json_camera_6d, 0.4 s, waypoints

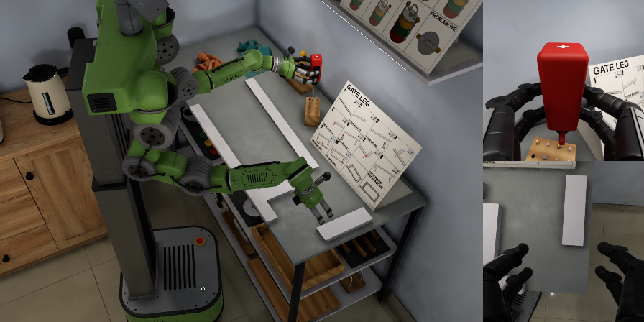R 245 154 1638, 33 49 81, 53 62 -58, 89, tips 19 -53 147, 18 52 147, -18 53 147, -18 -53 146. L 293 -356 1966, 97 13 19, 4 73 -68, 34, tips 18 24 144, 18 -26 145, -18 -26 145, -18 24 145. Base. Camera 1463, -1 -68 -73
{"right": {"position": [0.245, 0.154, 1.638], "rotation": [0.785, -0.617, 0.054, 0.527, 0.620, -0.582], "gripper": 0.089, "thumb": [0.019, -0.053, 0.147], "index": [0.018, 0.052, 0.147], "middle": [-0.018, 0.053, 0.147], "ring": [-0.018, -0.053, 0.146]}, "left": {"position": [0.293, -0.356, 1.966], "rotation": [0.231, -0.671, -0.704, 0.038, 0.730, -0.683], "gripper": 0.034, "thumb": [0.018, 0.024, 0.144], "index": [0.018, -0.026, 0.145], "middle": [-0.018, -0.026, 0.145], "ring": [-0.018, 0.024, 0.145]}, "base": [0.000, 0.000, 0.000]}

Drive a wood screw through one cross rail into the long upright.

{"right": {"position": [0.245, 0.154, 1.638], "rotation": [0.785, -0.617, 0.054, 0.527, 0.620, -0.581], "gripper": 0.090, "thumb": [0.019, -0.053, 0.147], "index": [0.018, 0.053, 0.147], "middle": [-0.018, 0.053, 0.147], "ring": [-0.018, -0.053, 0.146]}, "left": {"position": [0.296, -0.329, 1.982], "rotation": [0.227, -0.670, -0.707, 0.015, 0.728, -0.685], "gripper": 0.019, "thumb": [0.019, -0.020, 0.116], "index": [0.018, 0.033, 0.097], "middle": [-0.018, 0.034, 0.096], "ring": [-0.018, -0.034, 0.097]}, "base": [0.000, 0.000, 0.000]}
